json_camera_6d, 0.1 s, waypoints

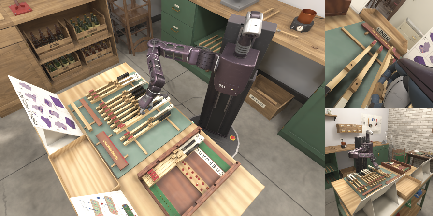R -90 24 1122, 0 62 78, -77 50 -40, 11, tips 14 22 91, 15 54 92, 6 37 55, -8 34 50, -18 34 45. Base. Camera 967, 0 -62 -78
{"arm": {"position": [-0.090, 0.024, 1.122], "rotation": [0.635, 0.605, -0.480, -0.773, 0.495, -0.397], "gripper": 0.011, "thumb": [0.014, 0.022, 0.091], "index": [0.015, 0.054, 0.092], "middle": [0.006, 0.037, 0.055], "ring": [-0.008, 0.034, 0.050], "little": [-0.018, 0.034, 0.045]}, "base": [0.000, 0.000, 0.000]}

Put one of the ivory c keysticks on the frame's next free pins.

{"arm": {"position": [-0.084, 0.019, 1.103], "rotation": [0.635, 0.605, -0.480, -0.772, 0.496, -0.396], "gripper": 0.000, "thumb": [0.014, 0.025, 0.090], "index": [0.016, 0.048, 0.090], "middle": [0.006, 0.037, 0.055], "ring": [-0.008, 0.033, 0.050], "little": [-0.017, 0.034, 0.045]}, "base": [0.000, 0.000, 0.000]}
